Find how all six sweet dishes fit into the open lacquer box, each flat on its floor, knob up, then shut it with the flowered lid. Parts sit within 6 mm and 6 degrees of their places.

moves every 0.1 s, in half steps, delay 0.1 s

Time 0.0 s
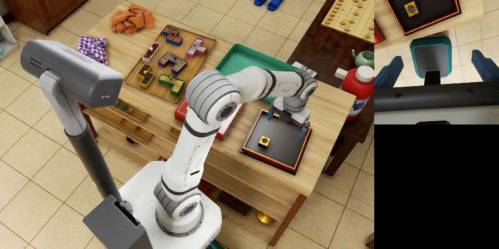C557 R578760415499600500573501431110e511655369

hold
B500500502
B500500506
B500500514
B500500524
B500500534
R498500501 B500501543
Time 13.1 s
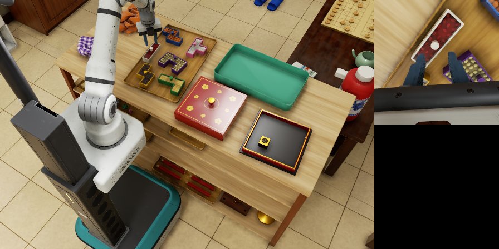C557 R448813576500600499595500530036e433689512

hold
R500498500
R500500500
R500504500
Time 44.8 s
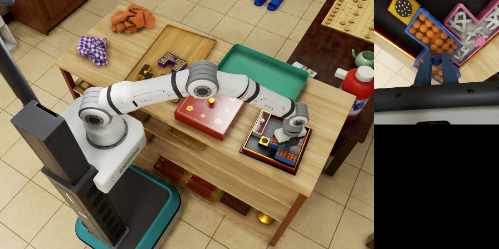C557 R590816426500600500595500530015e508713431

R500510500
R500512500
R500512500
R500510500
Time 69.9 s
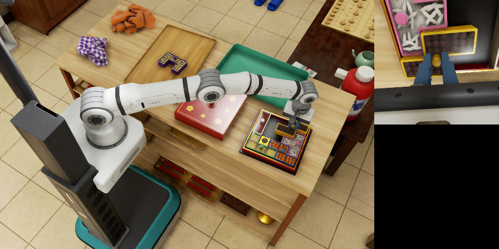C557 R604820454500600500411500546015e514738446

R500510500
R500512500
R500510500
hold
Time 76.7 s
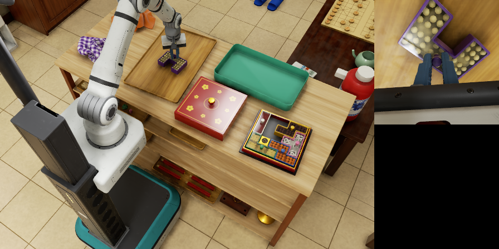C557 R478820561500600500401500486015e451690506

R532406470500482500500
R554428449500476500500
R572458431500472500500
R581480423498468499500
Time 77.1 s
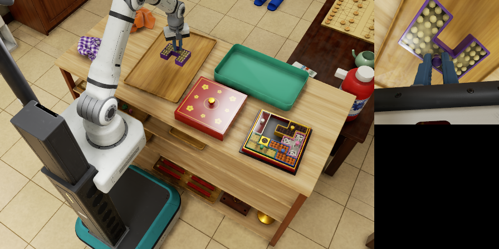C557 R484802555500600500403500474015e450679496

R581492422498466499500
R581498422498464499500
R584500420500462500500
R582500420500462500500
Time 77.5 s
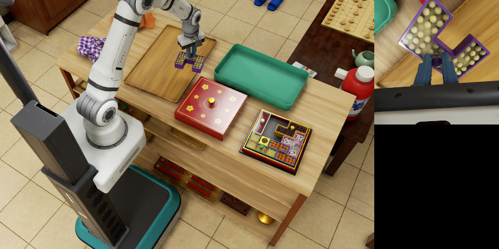C557 R501800539500600500412500452015e458676487

R581498422498460499500
R581498422498460499500
R583498422498458499500
R582500420500458500500
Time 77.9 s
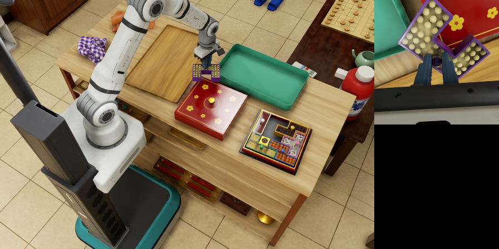C557 R519800521499600500432499427015e468677477

R581498422500458500500
R581498422500458500500
R583498422499456498500
R582500420499458498500
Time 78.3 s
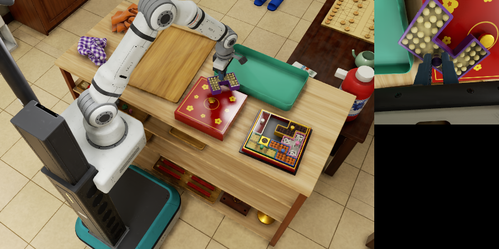C557 R536800505499600500457500410015e477679469

R581498422498458499500
R581498422500460500500
R583498422500460500500
R582500420498462499500
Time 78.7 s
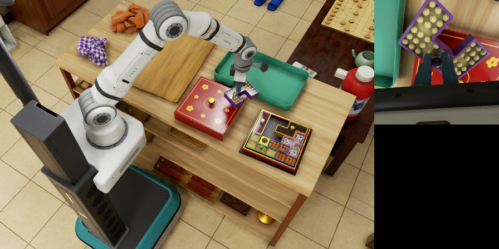C557 R553800488499600500485500401015e485684461

R582498420498464499500
R581498422501466498500
R581504422501466498500
R579516423498468499500
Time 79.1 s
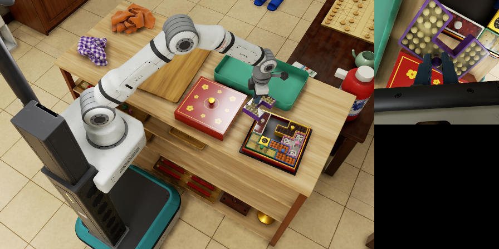C557 R570800472500600501511501401015e494692453

R569532435498472499500
R549550454500480500500
R527556472501488498500
R511550491
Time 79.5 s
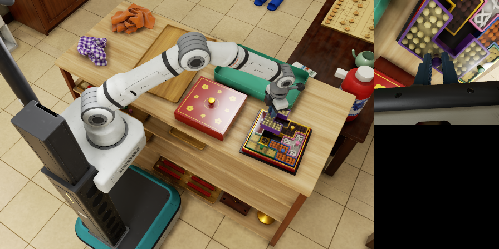C557 R582808460499600500528501404015e503704448

R502532499
R499516502
hold
hold
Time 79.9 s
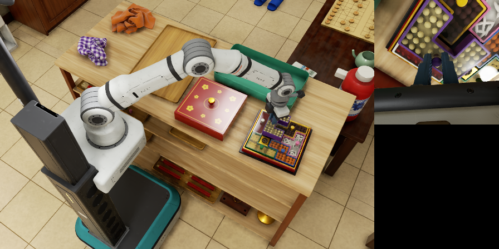C557 R583814459500600500529500404015e504706448

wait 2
R500498500500498500500
R502500501
R504504501500498500500
R502508501500498500500
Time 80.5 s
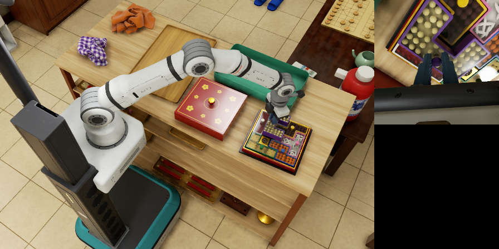C557 R583814459500600500530500405015e504706448

R500510500
R500510500
R500510500
R500512500
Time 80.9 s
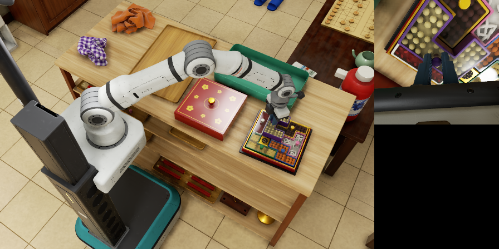C557 R584816459500600500531500405015e505708448

R498512499
R500510500
R500510500
R500510500
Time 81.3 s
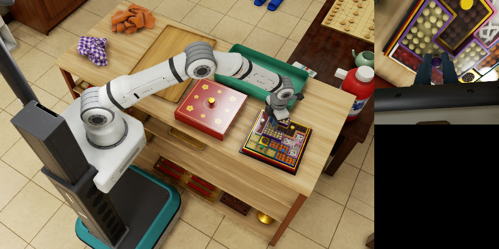C557 R584819459500600500531500405015e506710448

R500510500
R500510500
R500512500
R500510500
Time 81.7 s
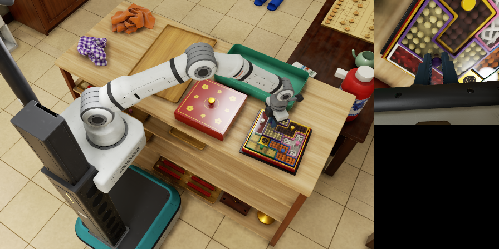C557 R583821459500600500531500405015e506711449

hold
hold
R500500500500500500540
R500500500500500500540
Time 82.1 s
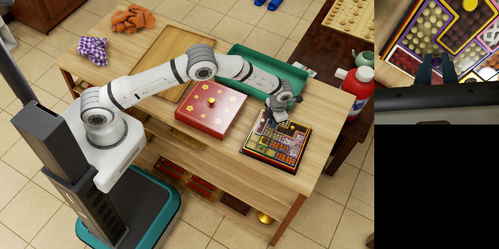C557 R584822459500600500531500405015e507712449

R500500500500500500540
R498500499498500499533
hold
R500500500500500500500
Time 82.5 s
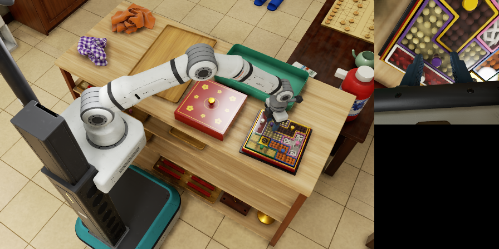C557 R583822459500600500531500405052e507712449

hold
hold
R500488500
R498460501
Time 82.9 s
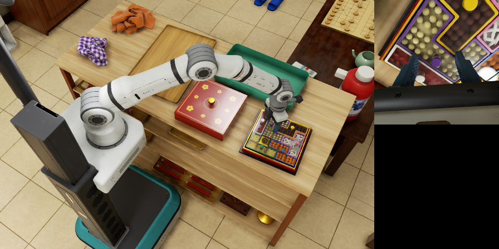C557 R583822459500600500531500405058e506711449

R484436506
R453432518500498500500
R424446532
R405470541500498500500
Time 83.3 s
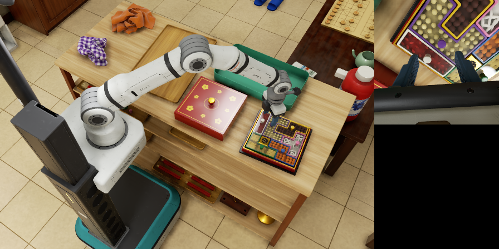C557 R578811462500600500532500405058e502703449

R396488543
R394498542499498502500
R393500544499496502500
R393500546
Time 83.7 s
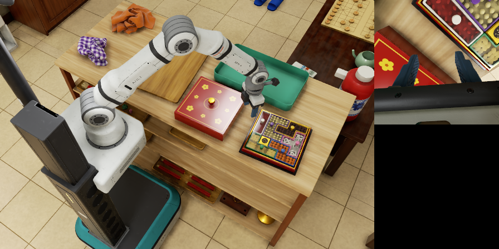C557 R557808471500600500533500406058e491688454

R393500544
R394500542502496501500
R398500541
R410500538
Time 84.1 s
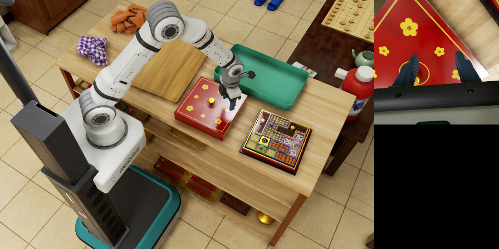C557 R535808480501600500535500406058e480678459

R427502531499498502500
R446504522
R466504515
R483502508
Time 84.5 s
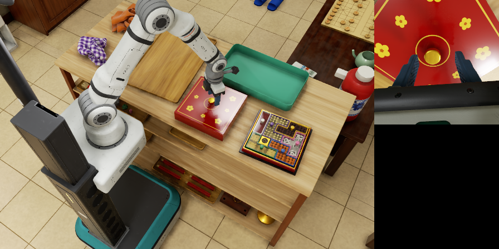C557 R521809486500600500536500407058e472674463

hold
hold
R502520499
R502538501
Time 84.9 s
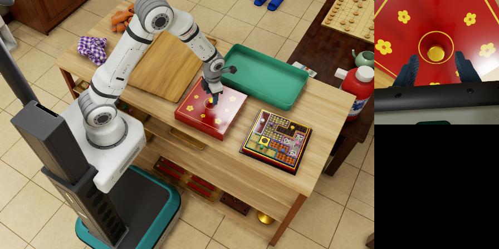C557 R520810486500600500536500407058e472674464

R502542501
R501530502
R500514500
hold
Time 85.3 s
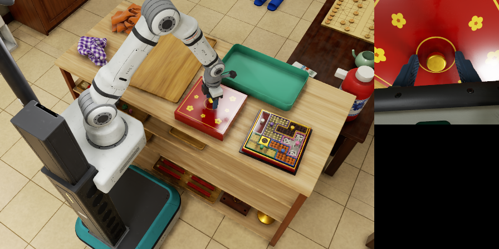C557 R520816487500600500536500407058e476678465

hold
hold
R500500500500500500460
R500500500500500500460
R500500500500500500460
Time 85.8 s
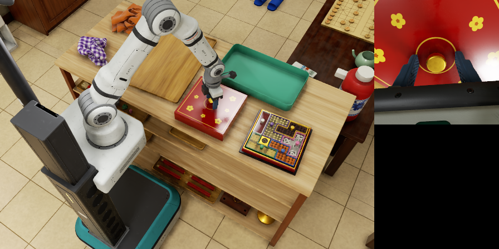C557 R520817486500600500536500407056e476678466

R500500500500500500460
R500500500500500500460
R500500500500500500467
hold
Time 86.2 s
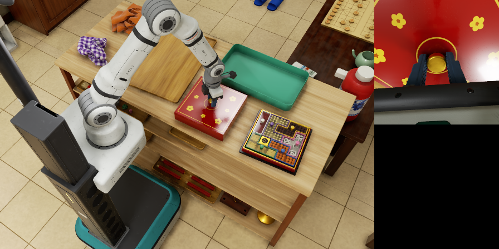C557 R520817487500600500536500407030e477678466

hold
R500484500
R500456500
R508428494
R522410483
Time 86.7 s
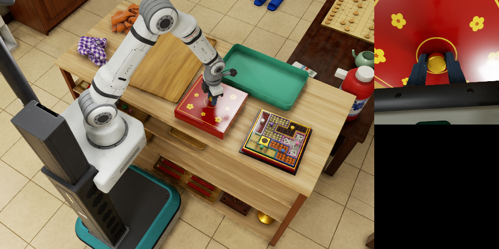C557 R520811487500600500536500407029e475676465

R546422470
R573452457
R590482447500498500500
R596494442
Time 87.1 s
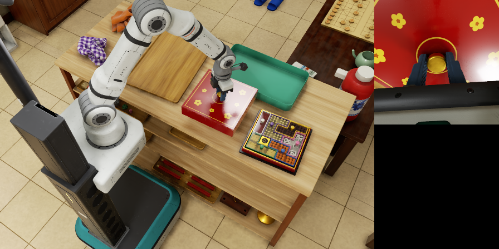C557 R534799478499600500537500407029e473672456

R594498442
R594498442501498498500
R596498442
R596498442498498499500
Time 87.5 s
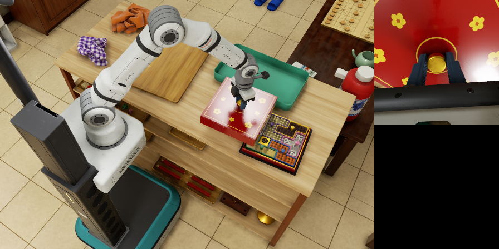C557 R553799466499600501538501408029e484680451

R594496442498498499500
R593498444501496498500
R594498442
R594500442
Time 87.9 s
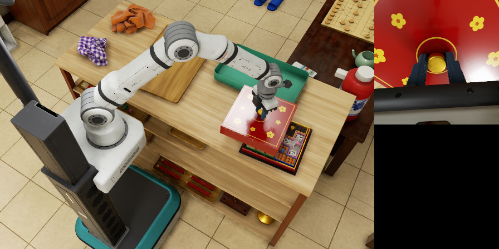C557 R570799456499600500541501409029e492687446

R586508448498498499500
R571520458
R548530472
R522532488
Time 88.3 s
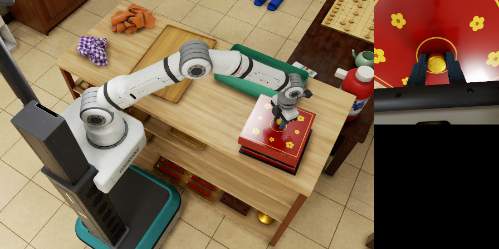C557 R587802446499600500542500409029e502701441

R505526497
hold
hold
hold
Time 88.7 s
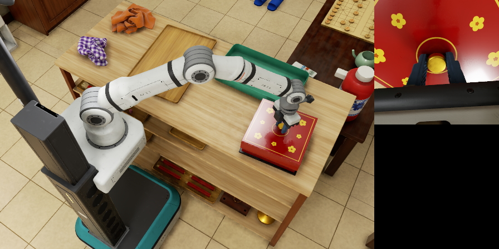C557 R588807445500600500541500409029e505706441

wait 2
R500498500
R499502502
R501506502
R499508502
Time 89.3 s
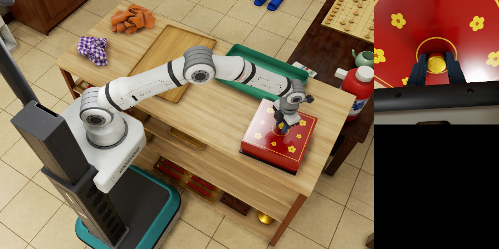C557 R588807445500600500541500409029e505707441

R500508500
R498510499
R500510500
R500510500
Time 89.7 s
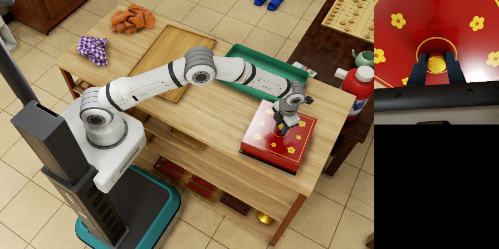C557 R588809445500600500541500409029e505707441

R500508500
R498508499
R500510500
R500510500
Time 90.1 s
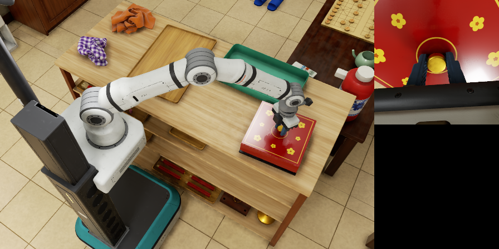C557 R588812445500600500541500409029e506709441

R500508500
R498508499
R500510500
R500510500
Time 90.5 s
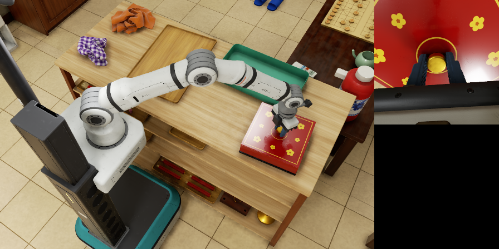C557 R588815445500600500541500409029e507711441

R500506500
hold
hold
R500498500
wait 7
R500500500500500500529
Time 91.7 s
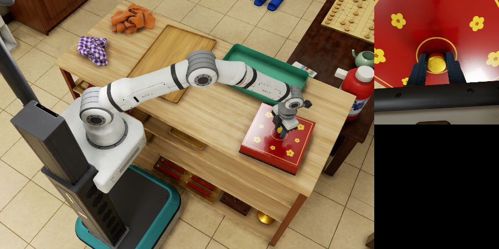C557 R588815445500600500541500409029e507711441

hold
hold
hold
hold
